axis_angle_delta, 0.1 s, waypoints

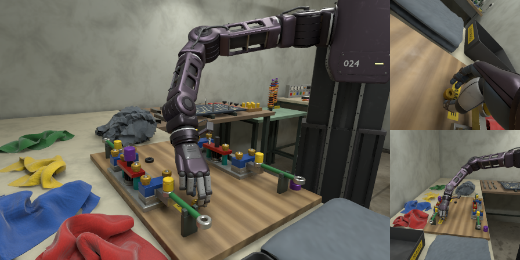R 487 -324 46, 0 0 -100, 71 71 0, 33, tips 12 16 105, 20 62 105, 5 62 105, -8 34 55, -18 33 50. Base. Camera 928 -140 319, -89 -39 -25, -41 91 3

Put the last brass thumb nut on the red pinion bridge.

position: 0.2 0.0 -0.9; rotation: -0.85 0.53 0.04 0.4; gripper: 3.4; thumb: 0.0 0.0 0.0; index: 0.0 0.0 0.0; ring: 0.0 0.0 -0.1; little: 0.0 0.0 0.0
base: 0.0 0.0 0.0
